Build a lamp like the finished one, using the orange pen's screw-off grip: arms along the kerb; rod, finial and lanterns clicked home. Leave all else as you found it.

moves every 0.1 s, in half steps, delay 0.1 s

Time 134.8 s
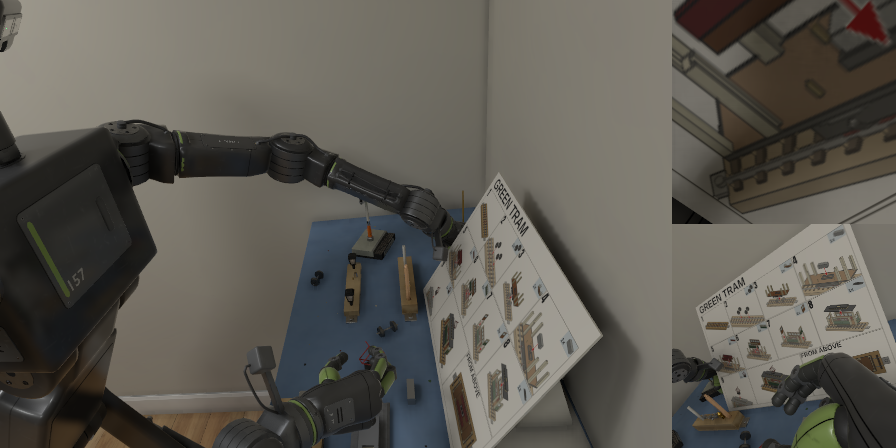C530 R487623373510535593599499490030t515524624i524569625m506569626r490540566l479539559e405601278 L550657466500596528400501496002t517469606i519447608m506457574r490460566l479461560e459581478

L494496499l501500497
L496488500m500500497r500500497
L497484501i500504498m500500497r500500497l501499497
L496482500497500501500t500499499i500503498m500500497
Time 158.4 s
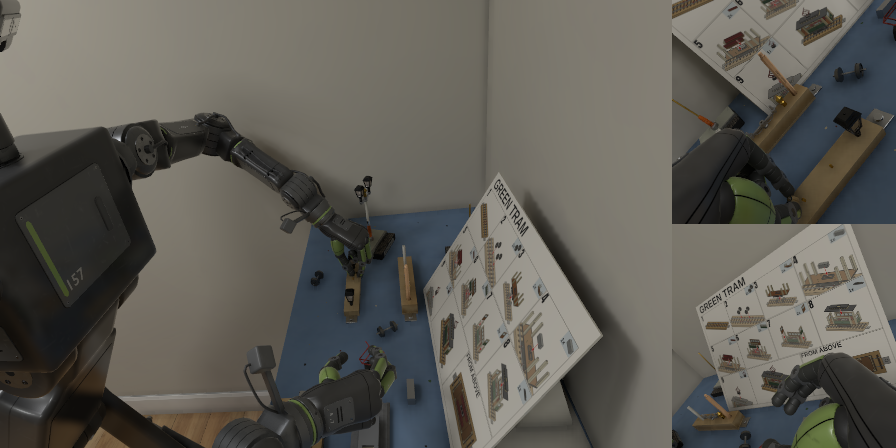C530 R487623373510536593599499490030t515524624i524569625m506569626r490540566l479539559e405601278 L487649464506600498408506538000t515463625i516444626m506456574r490460566l479461560e407576521

L500490500500498500500m500500497r500500497l500500497
L501478498t501494498i501505498
L513462500500494500500t500495499m500500497r500500497l501500497
L528450503500490500500m500500497r500499498l501499498
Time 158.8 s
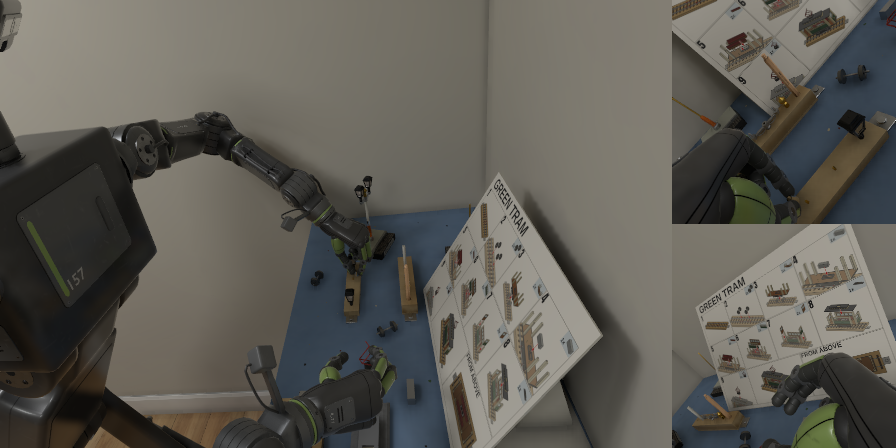C530 R488623373510536593599499490030t515524624i524569625m506569626r490540566l479539559e405601278 L487647464506600498407506537000t515462624i516444625m506456572r490460563l478461557e408575521

L550442503500486500500
L570438504500480500500
L580440506500474500500
L584442506500470500500
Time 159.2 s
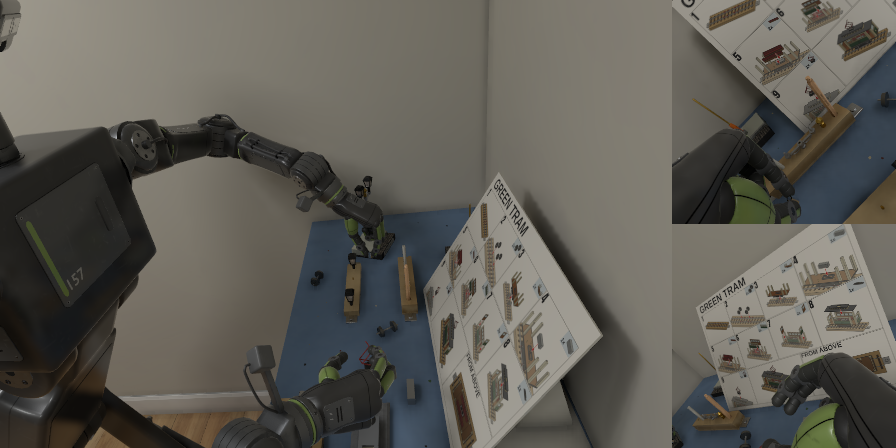C530 R487623373510536593599499490030t515524624i524569625m506569626r490540566l479539559e405601278 L498635465506600499404506527000t515462625i516444625m506456569r490459562l479460556e412579519

L589446506501470498500
L589448506503468499500
L589450506502468501500
L590452507500468500500
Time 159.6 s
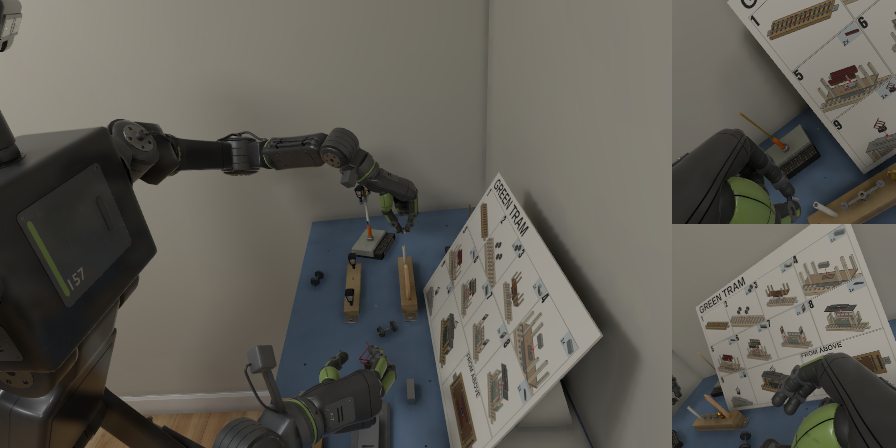C530 R487623373510536593599499490030t515524624i524569625m506569626r490540566l479539559e405601278 L518624467505600500400505504000t515462625i516444625m506456569r490459562l479460555e427589508

L592456508501470498500
L592460508503474499500
L584468506503478499500
L575474506501482498500
